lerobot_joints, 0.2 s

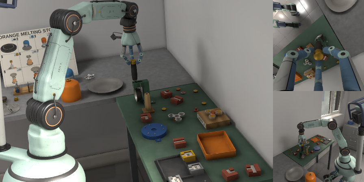R joints 19 13 79 4 77 9, 475 -149 228, 0 0 -100, 88 -47 0, 30, tips 0 -22 146, 20 11 147, -20 12 147. Torso joints 148. Base. Camera -1299 -1098 1050, 79 42 -44, 43 -90 -9
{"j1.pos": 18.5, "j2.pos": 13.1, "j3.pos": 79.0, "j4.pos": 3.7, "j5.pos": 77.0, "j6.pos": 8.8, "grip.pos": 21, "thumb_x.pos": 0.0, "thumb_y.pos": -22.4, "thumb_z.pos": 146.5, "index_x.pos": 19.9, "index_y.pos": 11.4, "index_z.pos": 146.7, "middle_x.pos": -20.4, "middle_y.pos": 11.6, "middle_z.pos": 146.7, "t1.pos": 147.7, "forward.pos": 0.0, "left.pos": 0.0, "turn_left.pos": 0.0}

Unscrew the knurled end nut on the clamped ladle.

{"j1.pos": 18.5, "j2.pos": 13.1, "j3.pos": 78.9, "j4.pos": 3.7, "j5.pos": 77.0, "j6.pos": 8.8, "grip.pos": 6, "thumb_x.pos": 0.0, "thumb_y.pos": -15.7, "thumb_z.pos": 145.4, "index_x.pos": 12.6, "index_y.pos": 7.0, "index_z.pos": 145.2, "middle_x.pos": -12.9, "middle_y.pos": 7.4, "middle_z.pos": 145.3, "t1.pos": 147.7, "forward.pos": -0.1, "left.pos": 0.0, "turn_left.pos": 0.0}
